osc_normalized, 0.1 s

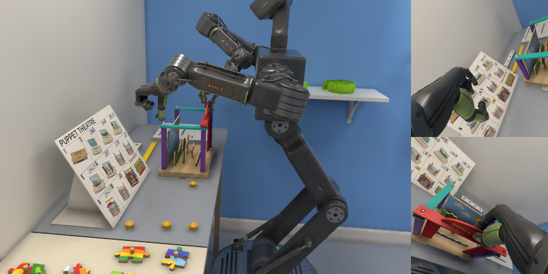R 284 48 1059, 12 -3 -99, 99 -6 12, 1, tips 15 37 125, 24 52 126, 6 54 125, -10 42 57, -22 41 52. L 423 407 1101, 20 -17 -96, -73 63 -26, 26, tips 16 -18 107, 16 -76 108, 6 -43 74, -10 -40 66, -21 -39 59. Base. Camera 148 1484 1413, 9 -94 -32, -99 -11 2

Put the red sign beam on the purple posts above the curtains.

[-0.001, 0.004, -0.002, 0.009, 0.001, 0.000, 0.99, 0.000, 0.000, 0.000, 0.000, 0.000, 0.000, 0.000, 0.000, 0.000, 0.000, 0.000, 0.000, 0.000, 0.000, 0.000, 0.000, 0.000, 0.000, 0.000, 0.000, 0.000, 0.45, 0.000, 0.000, 0.000, 0.000, 0.000, 0.000, 0.000, 0.000, 0.000, 0.000, 0.000, 0.000, 0.000, 0.000, 0.000, 0.000, 0.000, 0.000]
